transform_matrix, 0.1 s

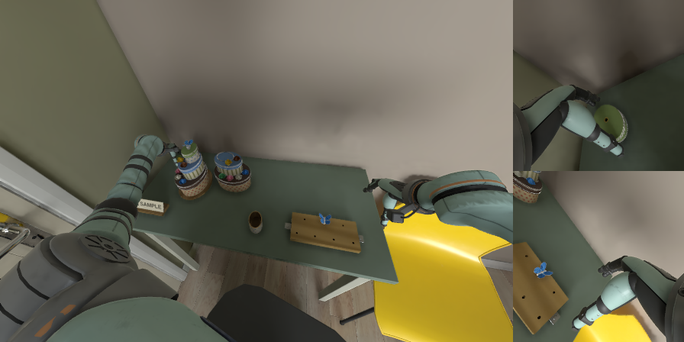R 471 -114 174, 1 0 -100, 90 43 1, 81, tips 13 -11 103, 18 88 105, 3 89 106. L 483 679 31, 11 -5 -99, -77 -64 -5, 81, tips 13 8 104, 20 -86 105, 5 -86 106. Base. Head 27 42. Camera 126 40 581, 59 34 -74, 45 -89 -5
right matrix: -0.430 0.903 0.009 0.471 0.903 0.430 -0.001 -0.114 -0.005 0.007 -1.000 0.174; gripper: 0.081; thumb: 0.013 -0.011 0.103; index: 0.018 0.088 0.105; middle: 0.003 0.089 0.106
left matrix: 0.628 -0.770 0.109 0.483 -0.771 -0.635 -0.049 0.679 0.107 -0.054 -0.993 0.031; gripper: 0.081; thumb: 0.013 0.008 0.104; index: 0.020 -0.086 0.105; middle: 0.005 -0.086 0.106
base: 0.000 0.000 0.000
head: 0.472 0.727

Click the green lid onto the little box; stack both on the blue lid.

right matrix: -0.430 0.903 0.009 0.472 0.903 0.430 -0.001 -0.114 -0.005 0.007 -1.000 0.174
left matrix: 0.628 -0.770 0.110 0.484 -0.771 -0.635 -0.049 0.680 0.108 -0.054 -0.993 0.019; thumb: 0.013 0.008 0.105; index: 0.020 -0.086 0.106
head: 0.470 0.727
